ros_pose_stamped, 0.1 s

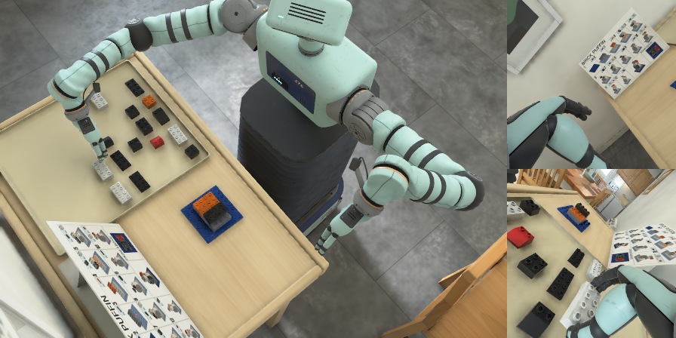R 595 -273 923, 0 -1 -100, 23 97 -1, 58, tips 13 4 104, 18 75 105, 4 76 106. L 398 394 1184, 0 0 -100, -100 0 0, 81, tips 13 10 103, 18 -89 104, 3 -90 105. Base. Camera 876 514 2324, -36 -28 -89, -72 69 7
right_pose: {position: {x: 0.5950, y: -0.2735, z: 0.9232}, orientation: {x: 0.114, y: 0.993, z: -0.006, w: 0.000}}
right_gripper: {position: 0.0585}
right_thumb: {thumb_x: 0.0128, thumb_y: 0.0044, thumb_z: 0.1044}
right_index: {index_x: 0.0178, index_y: 0.0753, index_z: 0.1054}
right_middle: {middle_x: 0.0035, middle_y: 0.0757, middle_z: 0.1055}
left_pose: {position: {x: 0.3984, y: 0.3944, z: 1.1837}, orientation: {x: 0.707, y: -0.707, z: 0.000, w: 0.002}}
left_gripper: {position: 0.0806}
left_thumb: {thumb_x: 0.0127, thumb_y: 0.0103, thumb_z: 0.1033}
left_index: {index_x: 0.0178, index_y: -0.0890, index_z: 0.1043}
left_middle: {middle_x: 0.0035, middle_y: -0.0895, middle_z: 0.1053}
base: {forward: 0.0000, left: 0.0000, turn_left: 0.000}

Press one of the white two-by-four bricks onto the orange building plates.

right_pose: {position: {x: 0.5806, y: -0.2329, z: 0.9277}, orientation: {x: 0.192, y: 0.981, z: -0.001, w: 0.000}}
right_gripper: {position: 0.0435}
right_thumb: {thumb_x: 0.0138, thumb_y: 0.0218, thumb_z: 0.1032}
right_index: {index_x: 0.0176, index_y: 0.0645, index_z: 0.1054}
right_middle: {middle_x: 0.0035, middle_y: 0.0688, middle_z: 0.1050}
left_pose: {position: {x: 0.3986, y: 0.3945, z: 1.1836}, orientation: {x: 0.707, y: -0.707, z: 0.000, w: 0.002}}
